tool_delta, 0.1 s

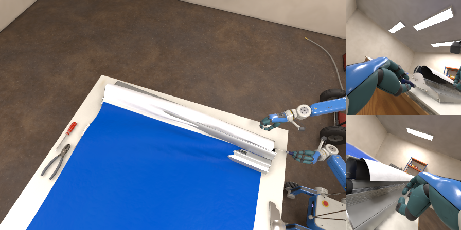R 535 1094 588, -54 81 -24, -84 -54 7, 2, tips 18 34 106, 18 60 108, 7 43 74. L 706 1139 459, -95 16 27, 31 48 82, 8, tips 15 -36 124, 24 -59 125, 7 -58 125. Base. Camera 1161, 3 85 52, 100 -4 0

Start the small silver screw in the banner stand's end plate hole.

R500500500t500499500i500500500m500500500 L500500501500500500492t501491497i499507498m500503499
